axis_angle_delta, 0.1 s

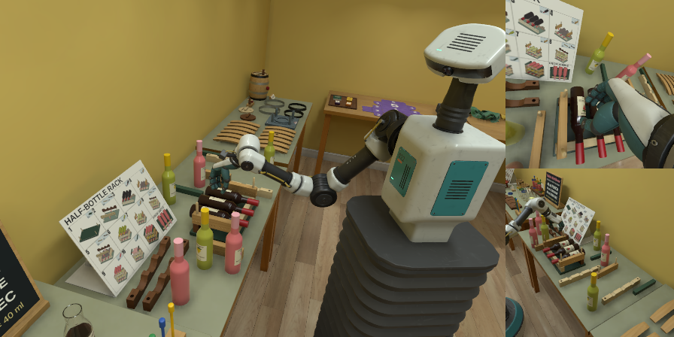R 535 -370 215, 11 19 -98, 65 -75 -7, 34, tips 15 23 124, 21 71 125, 4 71 125, -13 71 122, -28 73 109. Base. Camera 552 700 902, -11 -87 -48, -99 9 7

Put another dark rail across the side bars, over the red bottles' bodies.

position: 0.1 0.0 -0.1; rotation: -0.32 0.95 -0.07 0.1; gripper: 3.4; thumb: 0.0 0.0 0.0; index: 0.0 0.1 0.0; middle: 0.0 0.0 0.0; little: 0.0 0.0 0.0
base: 3.7 3.0 -1.9
